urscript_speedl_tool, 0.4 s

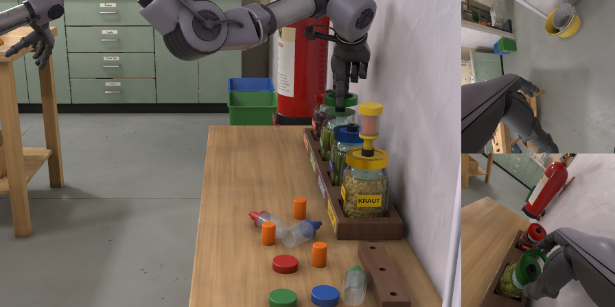R 237 338 1359, 0 100 0, 18 0 98, 66, tips 15 6 125, 24 87 126, 5 87 125, -12 43 56, -28 40 51. L -559 327 1740, -68 73 3, -45 -39 -80, 96, tips 15 12 123, 26 -105 124, 5 -106 125, -16 -106 122, -40 -102 103. Base. Camera 507, 0 33 95, 100 0 0

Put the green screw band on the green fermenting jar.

speedl(in_tool([-0.001, -0.002, 0.054, 0.01, 0.04, 0.04]), a=5) # right
rq_move(119) # right
set_thumb([0.000, 0.000, 0.000]) # right
set_index([0.000, 0.000, 0.000]) # right
set_middle([0.000, 0.000, 0.000]) # right
set_ring([0.000, 0.000, 0.000]) # right
set_little([0.000, 0.000, 0.000]) # right
speedl(in_tool([0.000, 0.000, 0.000, 0.00, 0.00, 0.00]), a=5) # left
rq_move(0) # left
set_thumb([0.000, 0.000, 0.000]) # left
set_index([0.000, 0.000, 0.000]) # left
set_middle([0.000, 0.000, 0.000]) # left
set_ring([0.000, 0.000, 0.000]) # left
set_little([0.000, 0.000, 0.000]) # left
set_base([0.000, 0.000, 0.000])
